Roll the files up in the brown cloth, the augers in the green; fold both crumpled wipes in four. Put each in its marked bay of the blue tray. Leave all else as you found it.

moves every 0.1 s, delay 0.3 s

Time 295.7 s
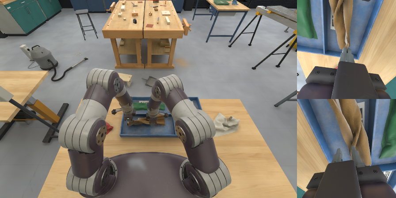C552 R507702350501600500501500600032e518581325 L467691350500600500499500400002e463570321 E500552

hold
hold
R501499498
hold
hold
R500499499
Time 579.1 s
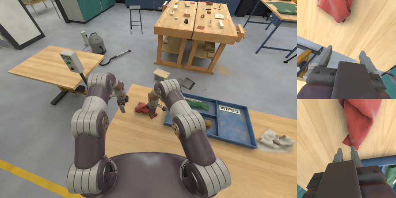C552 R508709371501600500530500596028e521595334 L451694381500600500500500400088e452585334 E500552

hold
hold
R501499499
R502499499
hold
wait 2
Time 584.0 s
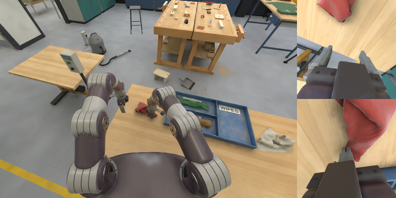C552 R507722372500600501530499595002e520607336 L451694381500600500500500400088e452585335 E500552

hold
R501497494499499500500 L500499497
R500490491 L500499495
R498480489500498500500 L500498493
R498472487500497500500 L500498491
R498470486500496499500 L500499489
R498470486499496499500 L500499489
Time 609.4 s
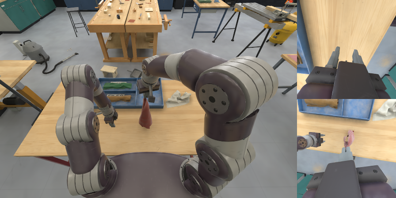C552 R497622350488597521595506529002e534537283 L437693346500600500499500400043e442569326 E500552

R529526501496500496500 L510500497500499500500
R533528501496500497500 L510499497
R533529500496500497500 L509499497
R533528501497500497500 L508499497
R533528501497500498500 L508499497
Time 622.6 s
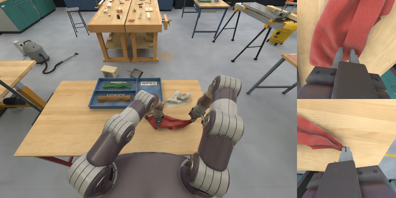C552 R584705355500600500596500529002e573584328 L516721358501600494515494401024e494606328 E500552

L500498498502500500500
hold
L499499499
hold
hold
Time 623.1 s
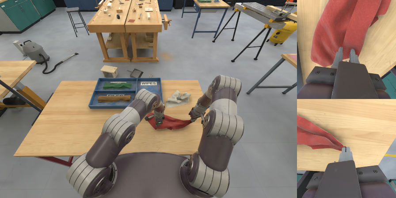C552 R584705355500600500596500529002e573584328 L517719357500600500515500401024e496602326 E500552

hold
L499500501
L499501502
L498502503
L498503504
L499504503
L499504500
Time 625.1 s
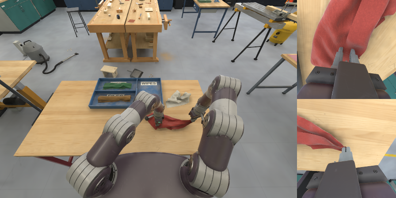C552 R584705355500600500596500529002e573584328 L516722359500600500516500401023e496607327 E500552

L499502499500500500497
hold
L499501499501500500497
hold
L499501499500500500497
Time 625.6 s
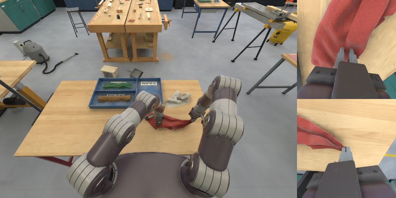C552 R584705355500600500596500529002e573584328 L516722359500600500516500401017e496607327 E500552

hold
L499501499500500500497
hold
L499501499500500500497
hold
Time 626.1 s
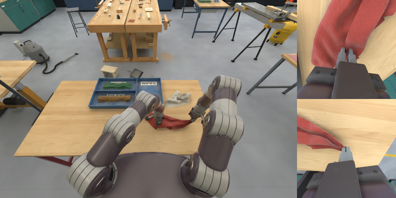C552 R584705355500600500596500529002e573584328 L516722359500600500516500401012e496607327 E500552

L498501499501500501497
hold
L499501499500500500500
L499501499500500500507
hold
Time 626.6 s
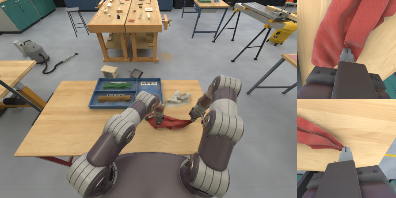C552 R584705355500600500596500529002e573584328 L516722359500600500516500401002e496606327 E500552

hold
hold
hold
L498501499500500500490
hold
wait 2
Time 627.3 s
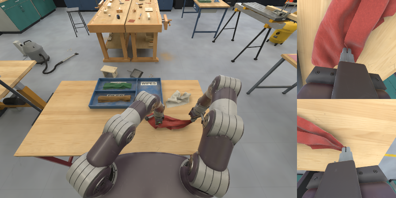C552 R584705355500600500596500529002e573584328 L516722359500600500516500401002e496606327 E500552

hold
R497498499500497500500 L499496498
R494496499500494500500 L498489497500501500500
R490494499500490499500 L498481496
R488493499500487499500 L498475495
R486490500500485500500 L496472495
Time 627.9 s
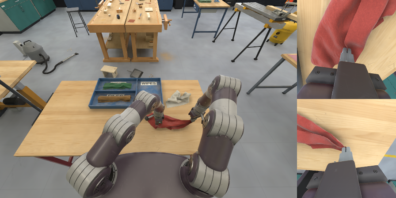C552 R584704355500600500595500532002e573584328 L516721359500600500515500401002e496606327 E500552

R484487501500485500500 L493471495
R483482503500484500500 L488471495499499500500
R481478504500483500500 L483471495499498501500
R481476504500482500500 L481471494500497501500
R481476504500482500500 L481471494500496500500
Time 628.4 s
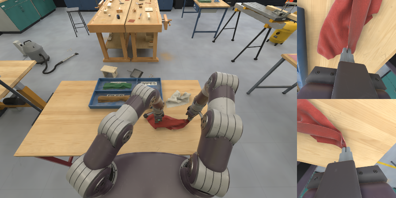C552 R577699356500600500583500555002e568580327 L514708357501600500515500401002e494593325 E500552

R480476503500482500500 L482471494500497500500
R480476504500483500500 L482471495500497500500
R481476504500483501500 L481471495499497501500
R481476504500482501500 L481471494499497501500
R480477504500482500500 L481471494500496500500
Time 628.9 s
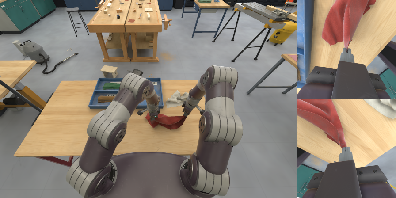C552 R567687358501600500560499580002e560570324 L505692354501600501520500402002e487577322 E500552

R478477506500483500500 L480472495500496500500
R474476509502483500500 L477473497500496500500
R470476513504483499500 L474474498500495501500
R469476514504483499500 L473475498499495501500
R469476514504483500500 L473475499499495500500
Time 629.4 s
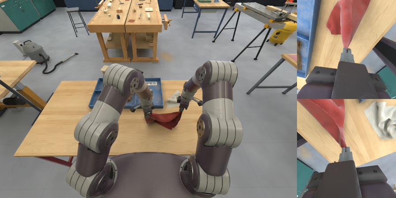C552 R556674362500600501531499595002e553562320 L495677352501600501527500404002e479563316 E500552

R469476514504483500500 L473475499500495500500
R469476514505483500500 L474475498500494501500
R469476514505483500500 L474475498500494501500
R469477513504483499500 L474474499500495500500
R469476514504483499500 L474474499500495500500
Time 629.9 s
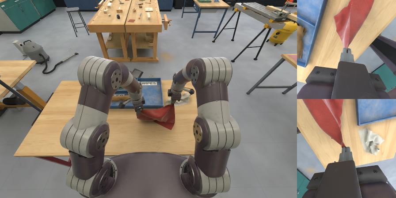C552 R540662370500600509499491600002e544556316 L481663351501600500536500407002e468552310 E500552

R469476514504483500500 L474475499499495501500
R469476514504483500500 L474475499499495501500
R470477513505483500500 L475475499500495501500
R475481510504486500500 L479480499500496500500
R483486507503490500500 L485485498500497500500
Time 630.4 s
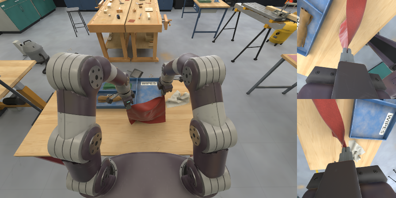C552 R523649378498599516468484593002e537553313 L467650351500600500545500411002e460545302 E500552

R491493504 L493492499
hold
hold
hold
hold
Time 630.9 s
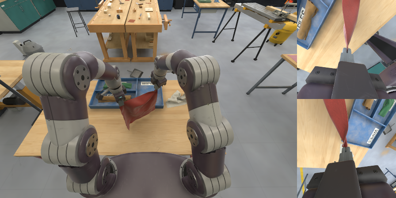C552 R514642383495598520451480585002e533553312 L459642351500600500550500413002e455541297 E500552

hold
R501499498 L500499498
hold
hold
hold
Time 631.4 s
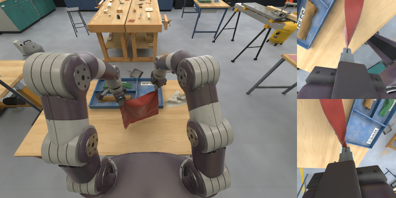C552 R514642383495598520451480585002e532553312 L459642351500600500550500413002e455541297 E500552

hold
hold
hold
hold
hold
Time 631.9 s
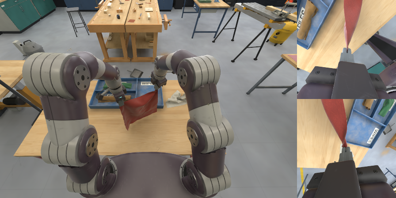C552 R514642383495598520451480585002e533553312 L459642351500600500550500413002e455541297 E500552

hold
hold
hold
hold
hold
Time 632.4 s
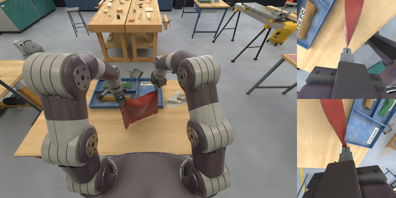C552 R514642383495598520451480585002e533553312 L459642351500600500550500413002e455541297 E500552

hold
hold
hold
hold
hold
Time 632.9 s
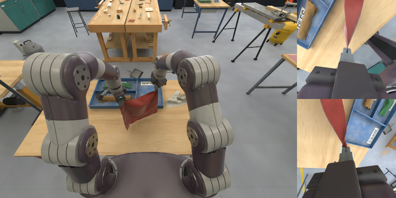C552 R514642383495598520451480585002e533553312 L459642351500600500550500413002e455541297 E500552

hold
hold
hold
hold
hold
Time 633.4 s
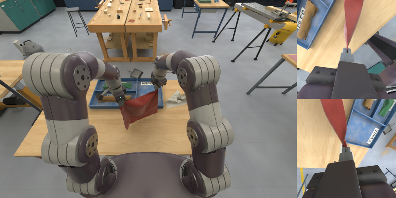C552 R514642383495598520451480585002e533553312 L459642351500600500550500413002e455541297 E500552

hold
R502499499 L499499498
R503499500 L498499497
R505500501 L497500496
R506502501 L496502495
R508508496499500499500 L499508492
R509514491498499499500 L503514487
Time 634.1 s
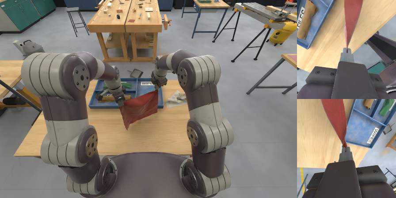C552 R515642383495598520451480585002e533553312 L458642350500600500550500413002e455541296 E500552

R510517487497499499500 L506517484
R511518484497500499500 L508518482
R512519481497500499500 L510518480
R513519479497500499500 L511519479
R513519478497500499500 L512519478500499500500
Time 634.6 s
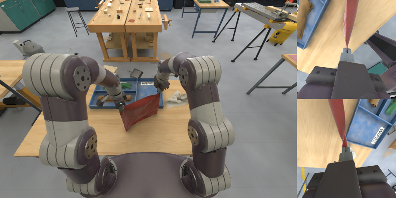C552 R519649379496599516450484585002e534554313 L459649345500600500550500413002e455541296 E500552

R512520478497500498500 L512519478
R512520479497500498500 L512520478500500500500
R512519479497500499500 L512520478
R512519478497500499500 L511519479
R512519479497500499500 L511518479
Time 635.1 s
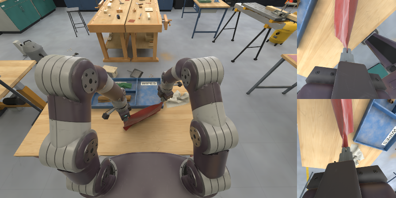C552 R525660369498599511450490586002e536555313 L465660334500600500550500413002e458543297 E500552

R511518480497500500500 L511517480
R511517481498500500500 L510517481500500500500
R511517481498500499500 L510517481
R510516481498500499500 L510516481
R510516481498500499500 L510516481
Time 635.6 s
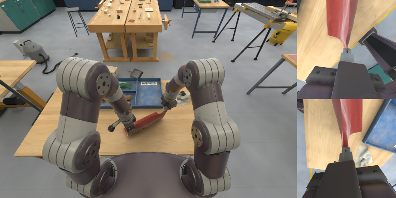C552 R531670359499600506450494587002e538557315 L470670324500600500550500413002e464547301 E500552

R511517481498500500500 L510517482
R511517482498500500500 L510517482
R510516482 L510515482
R508513485499500499500 L508512485
R505509488 L505508489
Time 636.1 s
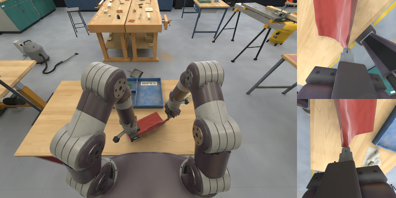C552 R537680348499600502450498587002e540560317 L477681313500600500550500413002e472553305 E500552

R502504494 L502504494500500500500
hold
hold
hold
hold
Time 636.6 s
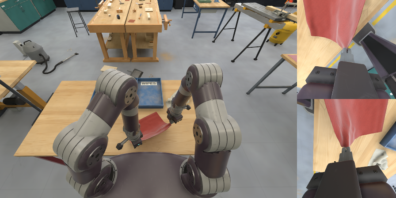C552 R540686343500600500450500587002e542563319 L480686308500600500550500413002e478559305 E500552

hold
hold
hold
R499499500
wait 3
R497501503500501500500 L497501504
R493503509500502500500 L494503509
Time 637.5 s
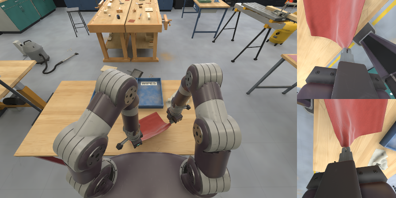C552 R540686343500600500450500587002e542563319 L480686308500600500550500413002e479559305 E500552

R489506515500503500500 L490506515
R487508519500505500500 L487508520
R486510520500507500500 L486510520
R485512519500508500500 L487512520
R486513519501509500500 L488514519
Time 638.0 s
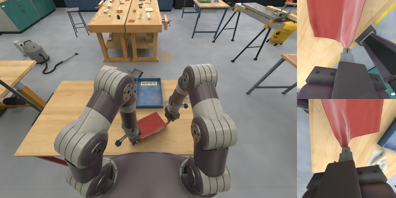C552 R537688348500600500454500589002e540566321 L476688313500600500550500413002e476560308 E500552

R487515519501510501500 L488515519
R487516519500511501500 L487516520
R487516519500512500500 L487516520
R487515518501511500500 L488516518
R487516517501511500500 L489516517
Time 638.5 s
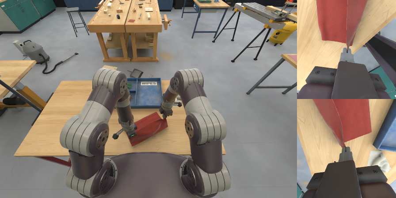C552 R530695358500600500467500594002e535575328 L470695323500600499550500413002e469568318 E500552

R489516516501512500500 L490516516
R491517514501512501500 L491517514
R491517514501511501500 L492517513
R491517513500511500500 L492517514
R491516513500512500500 L492517514
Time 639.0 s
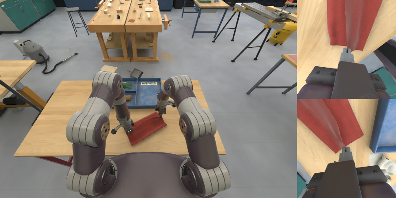C552 R523705369500600500491500600002e531587333 L463705334500600500550500413002e463577326 E500552

R492515512501511500500 L492516512
R494514509501509500500 L494513509
R495512508501507501500 L496511508
R496511506501507501500 L496511506
R497510505500507500500 L496510506
